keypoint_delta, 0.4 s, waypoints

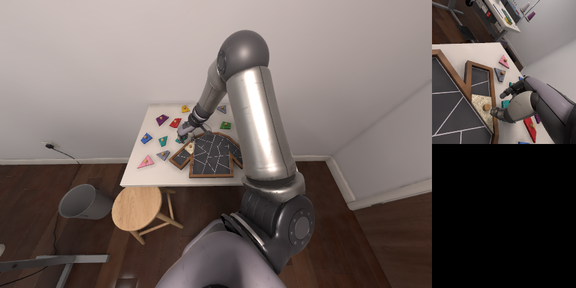R -133 544 389, 0 100 0, -99 0 -16, 14, tips 12 22 105, 13 59 106, 5 37 57, -9 34 51. Base. Head -40 55. Camera 601, 0 82 57, 100 0 0

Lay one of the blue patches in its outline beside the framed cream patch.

R340485540504500485496500517t500496500i499502500m500500504r500500504 B500500500 E501500
